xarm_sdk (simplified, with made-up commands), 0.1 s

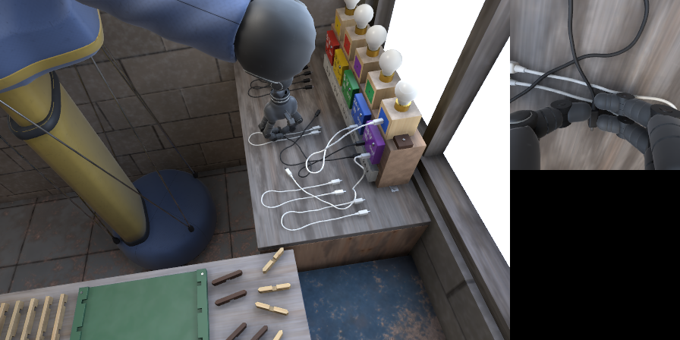R 589 -301 782, 0 7 -100, -100 2 0, 4, tips 0 -16 158, 15 8 159, -15 13 160. Camera 297 -1047 1683, 14 57 -81, 93 -36 -10
arm.set_servo_cartesian([589.4, -301.2, 782.2, -179.8, 4.0, -91.0])
arm.set_gripper_position(21)
arm.move_thumb(0.0, -15.7, 157.8)
arm.move_index(15.2, 8.3, 159.0)
arm.move_middle(-15.2, 12.9, 159.5)

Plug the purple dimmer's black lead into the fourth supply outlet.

arm.set_servo_cartesian([589.0, -300.5, 785.7, -179.8, 4.0, -91.0])
arm.set_gripper_position(0)
arm.move_thumb(0.0, 1.2, 147.6)
arm.move_index(15.2, -5.7, 151.1)
arm.move_middle(-15.2, -1.7, 151.6)
